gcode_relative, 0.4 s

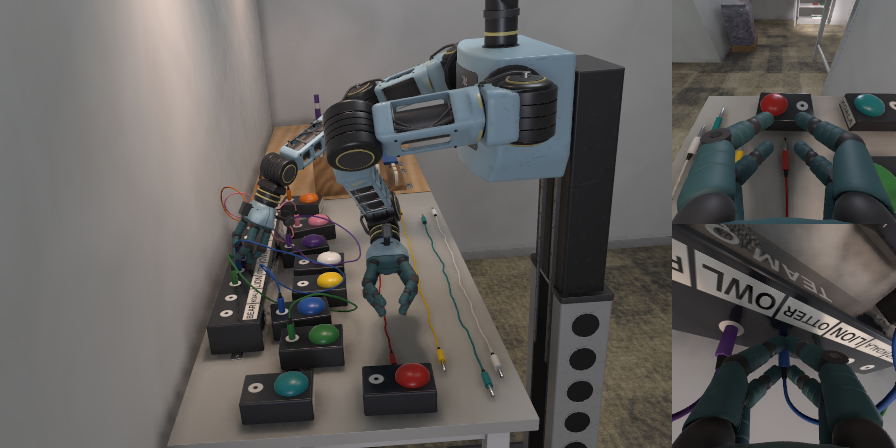R 618 -113 103, 45 28 -85, -51 86 1, 0, tips 19 -4 132, 19 7 132, -19 9 131, -19 -9 131. L 294 204 128, 0 85 -53, 100 0 0, 21, tips 19 19 131, 19 -19 131, -19 -19 131, -19 19 131. Base. Camera 355 1197 705, 3 -92 -38, -100 0 -8

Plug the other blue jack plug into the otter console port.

T1 G91 G1 X-0.6 Y0.7 Z-2.2 A0.0 B-0.3 C0.1 S0.0
T2 G91 G1 X0.0 Y0.2 Z0.0 A0.0 B0.0 C0.0 S21.3
